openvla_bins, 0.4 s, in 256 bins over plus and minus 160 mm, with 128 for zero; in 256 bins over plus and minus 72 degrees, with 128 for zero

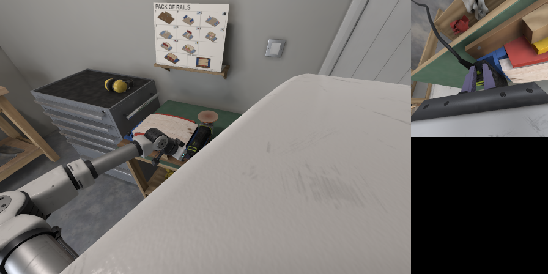R -94 86 753, 35 35 87, -76 -44 48, 16. Base. Head -52 42. Camera 666, 0 -74 -67

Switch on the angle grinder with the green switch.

128 128 128 128 128 128 27 128 128 128 128 128
